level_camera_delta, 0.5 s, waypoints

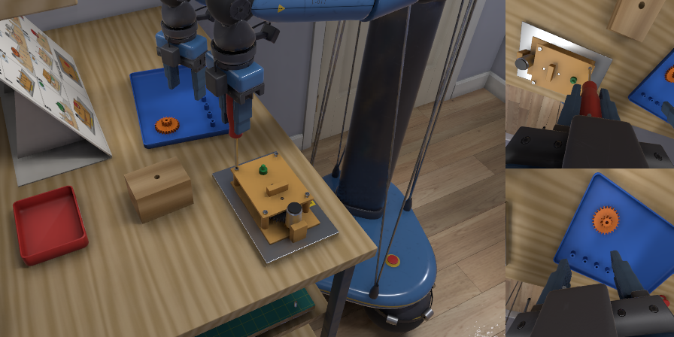R -139 614 841, 0 100 0, -84 0 55, 60. L -29 542 647, 0 100 0, -62 0 79, 27. Base. Camera 723, 0 72 70, 100 0 0

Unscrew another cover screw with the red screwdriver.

R500500500 L499502500500371501474 B500500500
